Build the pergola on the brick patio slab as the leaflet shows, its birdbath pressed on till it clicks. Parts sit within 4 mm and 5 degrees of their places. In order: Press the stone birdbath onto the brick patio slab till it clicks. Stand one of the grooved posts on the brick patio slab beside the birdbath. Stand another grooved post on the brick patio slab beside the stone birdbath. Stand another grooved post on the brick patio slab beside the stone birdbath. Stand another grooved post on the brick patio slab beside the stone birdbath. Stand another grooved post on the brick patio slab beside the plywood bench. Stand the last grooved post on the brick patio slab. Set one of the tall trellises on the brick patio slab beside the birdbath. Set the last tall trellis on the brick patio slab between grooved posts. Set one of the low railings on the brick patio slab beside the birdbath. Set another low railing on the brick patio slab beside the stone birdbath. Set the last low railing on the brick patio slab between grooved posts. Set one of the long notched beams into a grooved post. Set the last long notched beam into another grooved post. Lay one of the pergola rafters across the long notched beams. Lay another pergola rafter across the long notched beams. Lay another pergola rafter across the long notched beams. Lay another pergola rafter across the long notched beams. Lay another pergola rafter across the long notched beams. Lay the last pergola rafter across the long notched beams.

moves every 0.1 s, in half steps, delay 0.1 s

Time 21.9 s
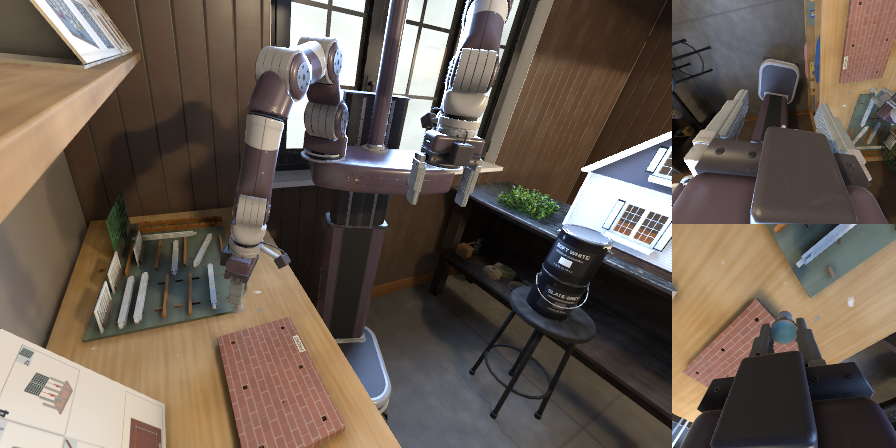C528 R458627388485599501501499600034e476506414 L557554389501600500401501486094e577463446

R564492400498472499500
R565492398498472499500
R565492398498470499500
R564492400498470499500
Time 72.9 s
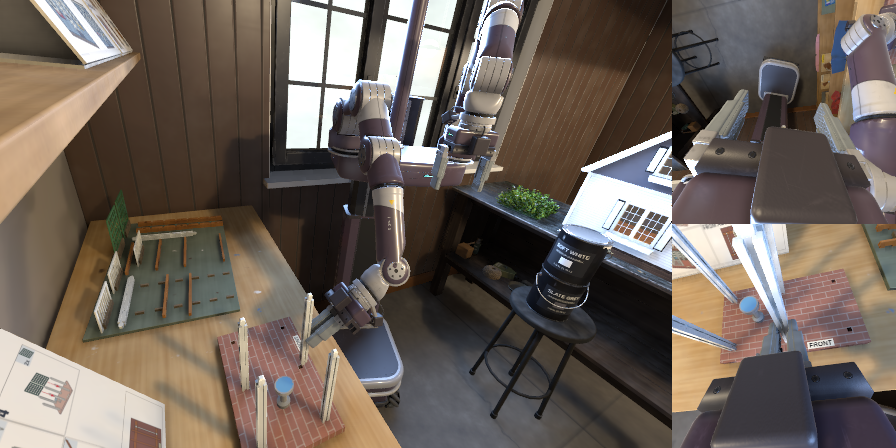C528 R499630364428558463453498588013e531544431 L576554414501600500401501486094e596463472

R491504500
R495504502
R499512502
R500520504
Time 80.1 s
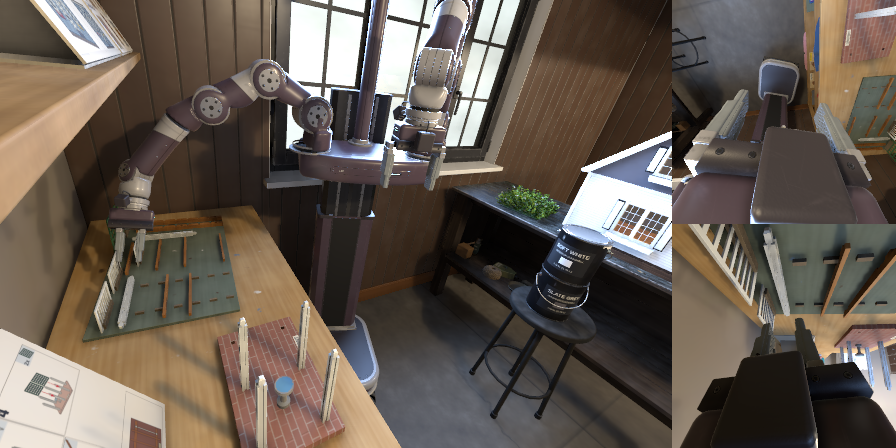C528 R381627411510581442590517540031e421531464 L546554408501600500401501486094e566463465

hold
hold
hold
hold
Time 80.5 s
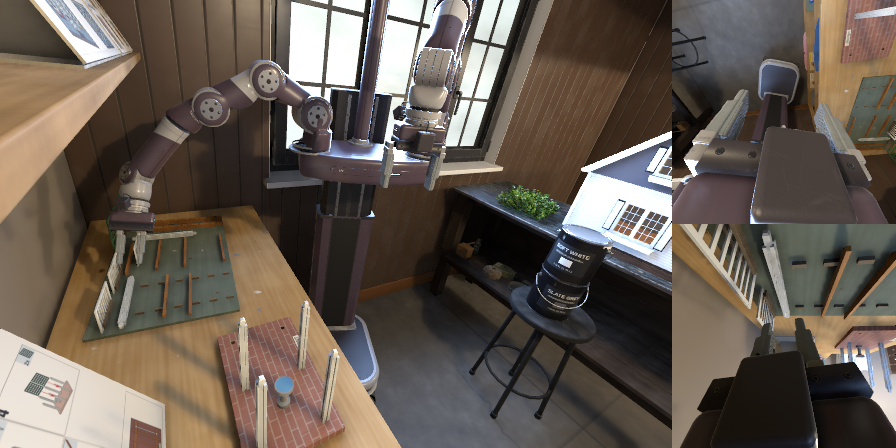C528 R381628411510581442590517540031e421532464 L546554408501600500401501486094e566463465

R503518488500500500491
R506538474
R508554460
R508560455
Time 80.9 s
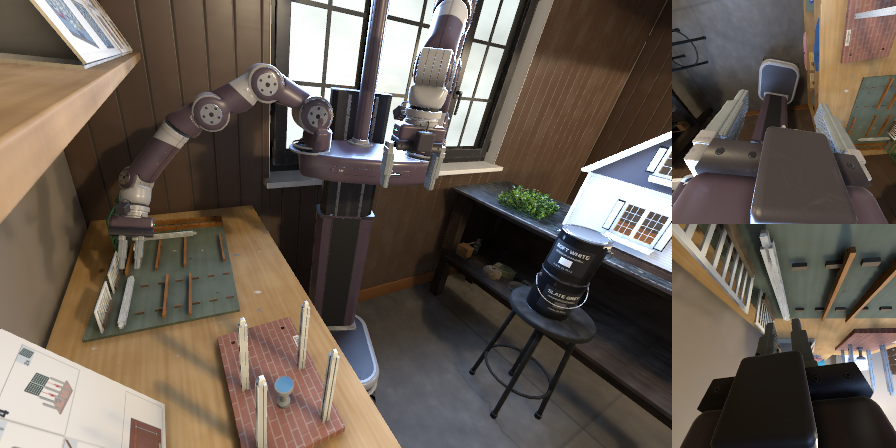C528 R382633408511581442590517540022e421539461 L546554408501600500401501486094e566463465

R509556458
R509546467
R508536473
R506530478
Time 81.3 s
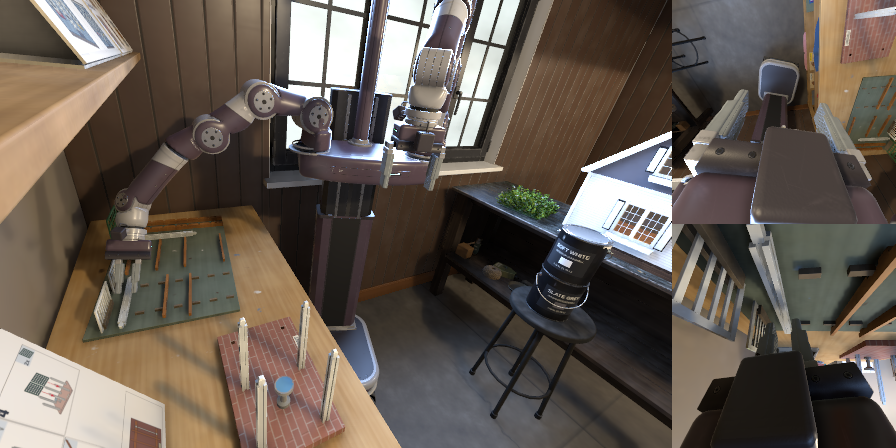C528 R383644400511581442590517540022e422549457 L546554408501600500401501486094e566463465

R504516486
hold
hold
R501498503500500500478
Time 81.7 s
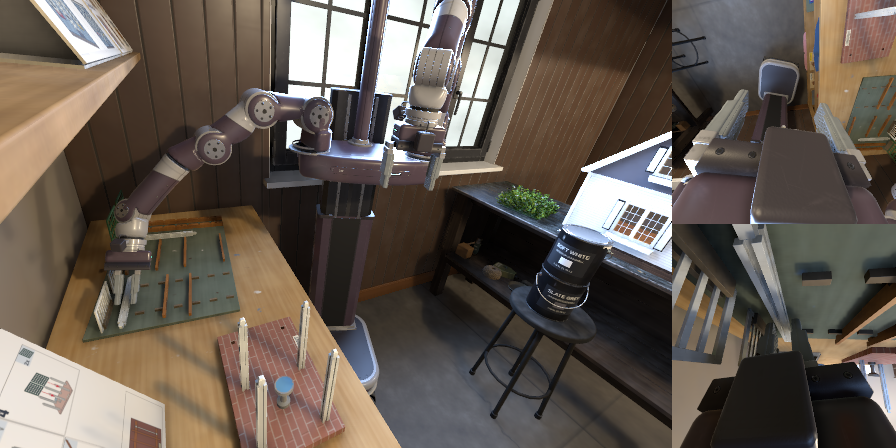C528 R384648397511581442590517540022e423555456 L546554408501600500401501486094e566463465

hold
hold
hold
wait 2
R505474503
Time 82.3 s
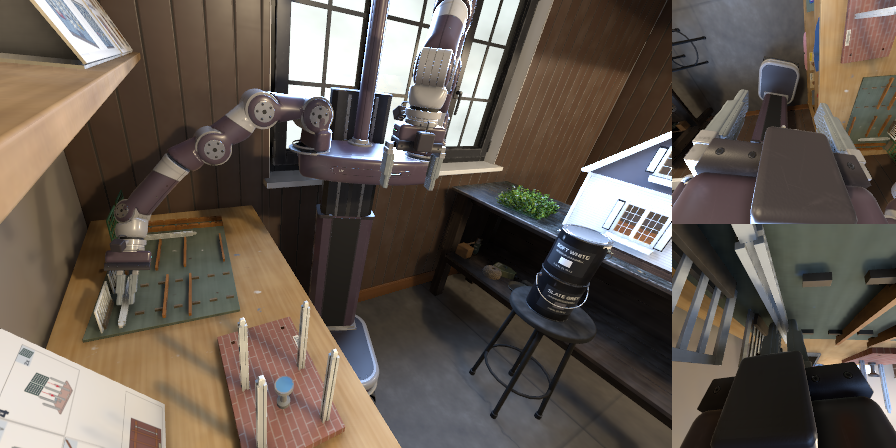C528 R383648397511581442590517540013e423555456 L546554408501600500401501486094e566463465

R509450504
R508438506
R508442506
R505462503
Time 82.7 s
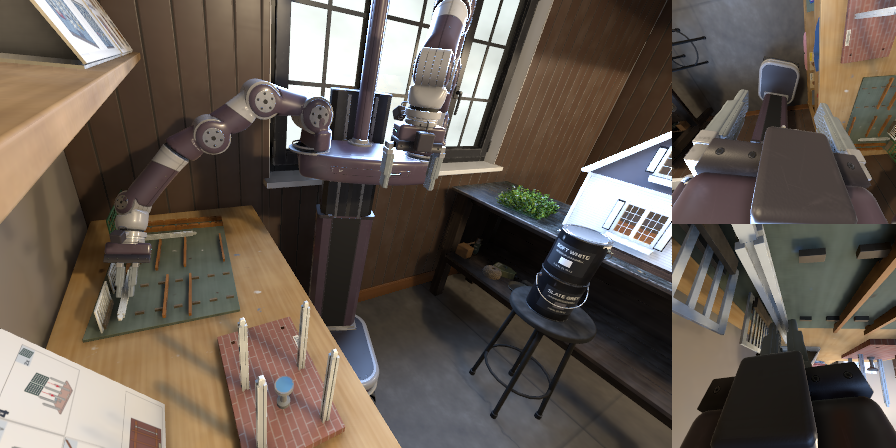C528 R384641397510581442590517540013e423546455 L546554408501600500401501486094e566463465

R504484502
hold
hold
hold
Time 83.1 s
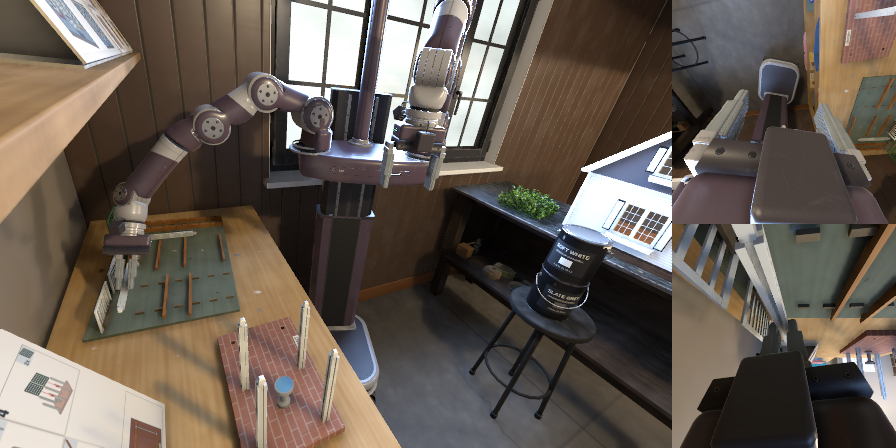C528 R385637398511581442590517540013e423541455 L546554408501600500401501486094e566463465

hold
R501494503
hold
R501496503
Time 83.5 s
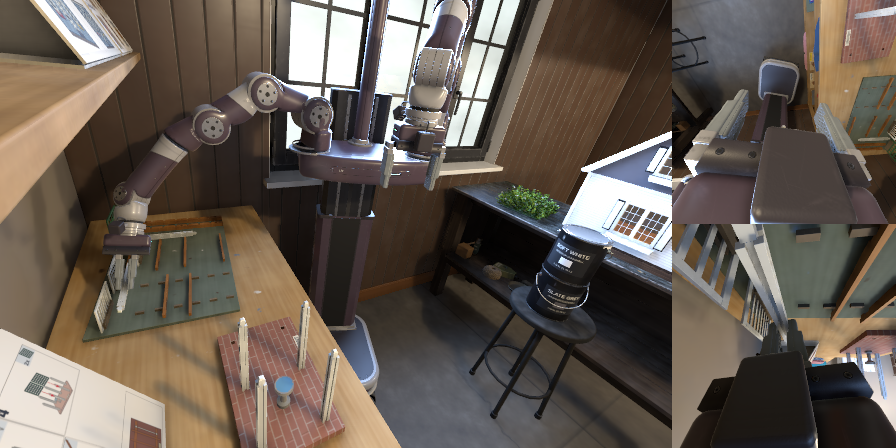C528 R385636398511581442590517540013e423541455 L546554408501600500401501486094e566463465

hold
hold
hold
B493505500
B481514500
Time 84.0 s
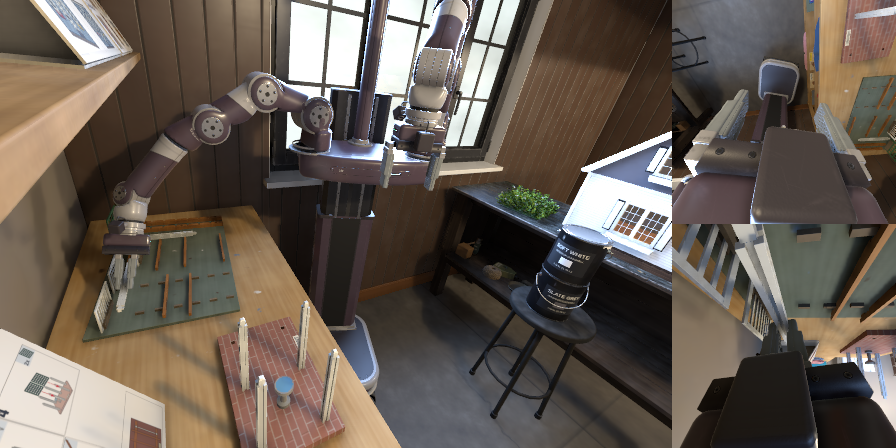C528 R385636398511581442590517540013e423541455 L546554408501600500401501486094e566463465

R506494507497500501500 B469524500
B460531500
R507488512 B455534500
B456534500
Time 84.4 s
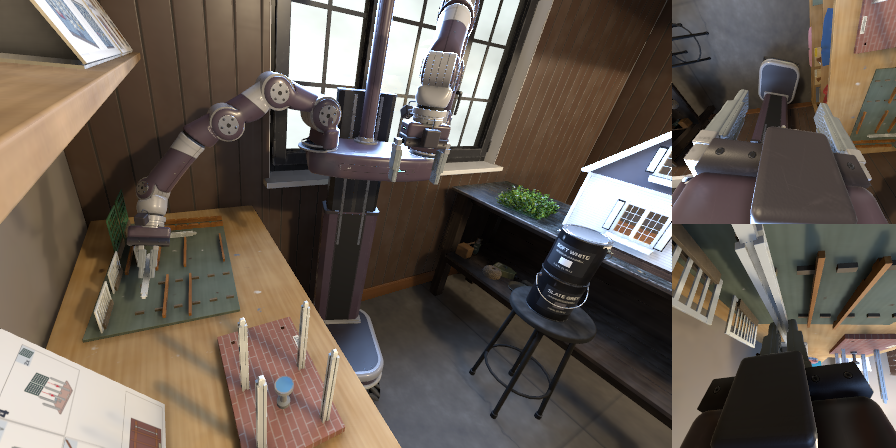C528 R395636416510580441590518540013e433540474 L557553427501600500401501486094e576462484

B462530500
B473521500
B486511500
hold
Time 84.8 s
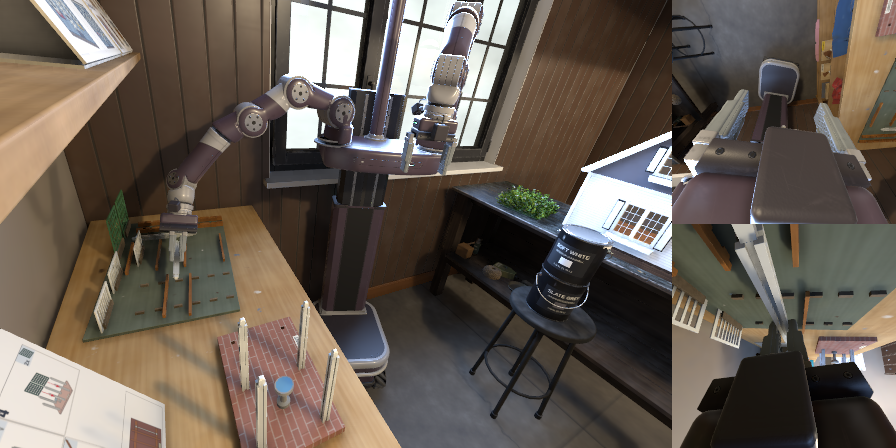C528 R403635429510580441590518540013e439542485 L564553440501600500401501486094e583463495

hold
hold
hold
hold
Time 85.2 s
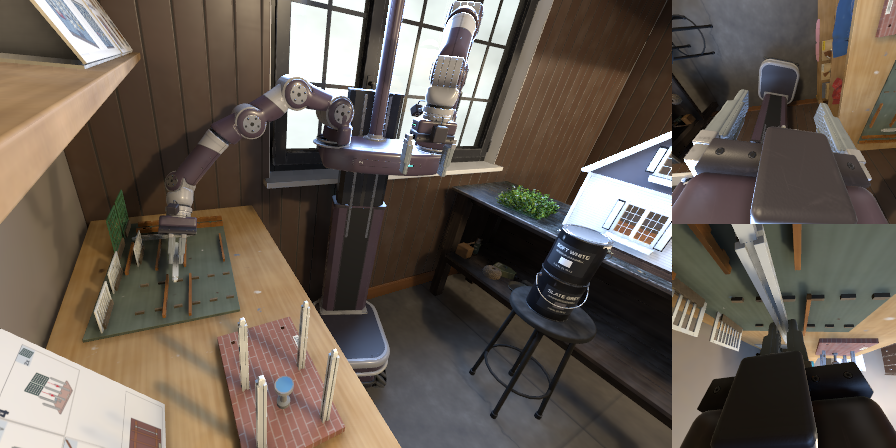C528 R402637428511581442590517540013e440542486 L563554438501600501401501486094e584463496

hold
hold
hold
hold
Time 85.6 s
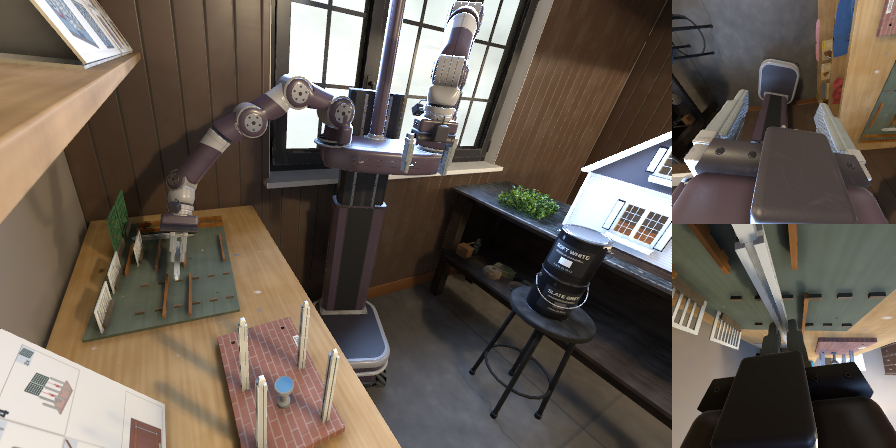C528 R402636428510581442590517540013e440541486 L564554439501600500401501486094e584463496

hold
R515488496506492505500
R529480485516482512500
R544470472526470519500
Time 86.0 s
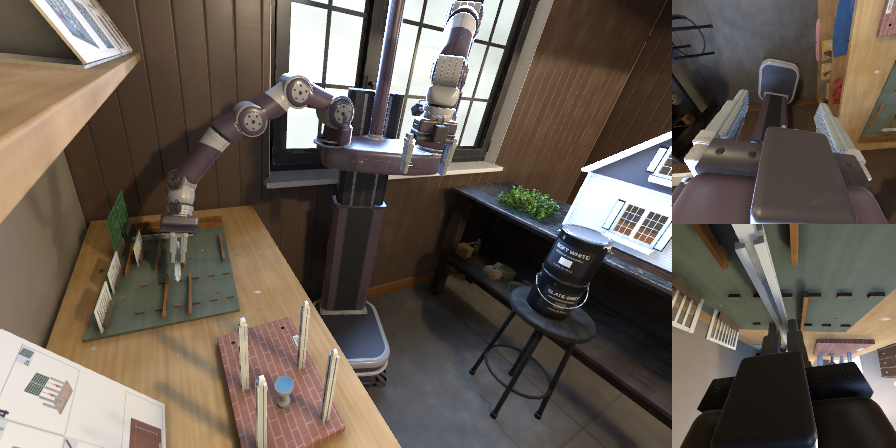C528 R405635427510584446587519546013e442538484 L564554439501600500401501486094e584463496

R556464464536462523500
R562458458540456528500
R564456457541454530500
R562460456540456532500
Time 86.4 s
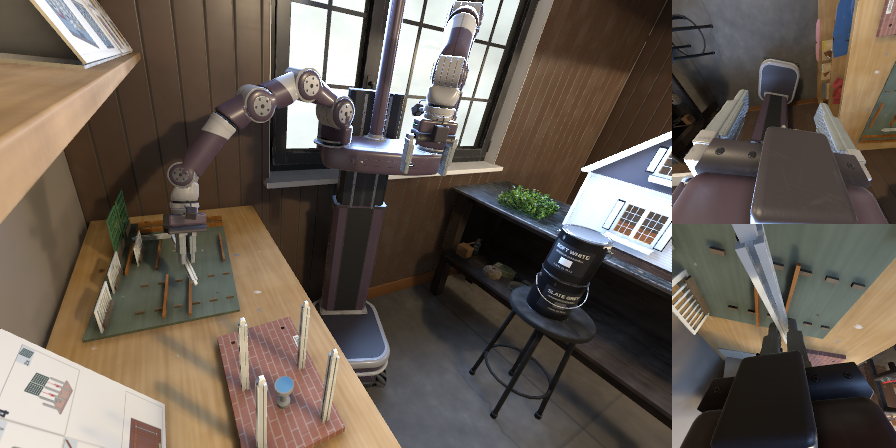C528 R415628419507595469568518571013e448528474 L564554439501600500401501486094e584463496

R563466454536456537500
R563476450530454540500
R564486444525454545500
R564490439522456548500
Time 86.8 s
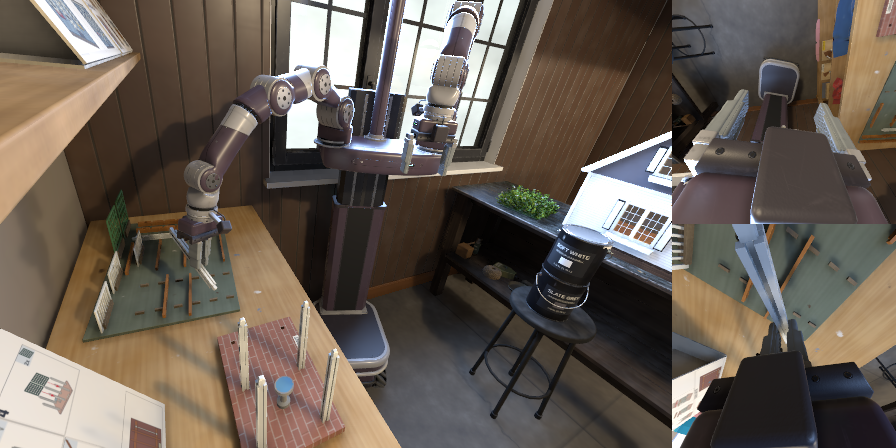C528 R429623408484598493532512594013e466520457 L564554439501600500401501486094e584463496

R564494439519456549500
R565498437515454549500
R565502436508454550500
R564506435500454551500
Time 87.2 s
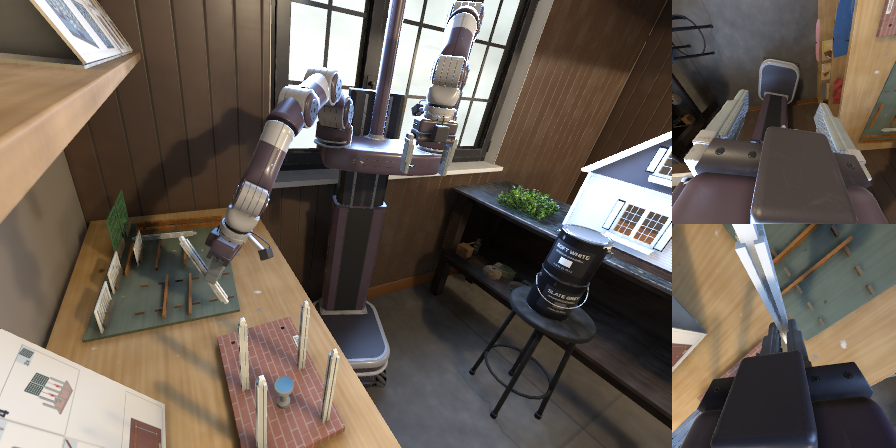C528 R440623396457590494501507600013e479524451 L564554439501600500401501486094e584463496

R564510433496454551500
R564512435494456550500
R562512438491458547500
R552510449493464539500
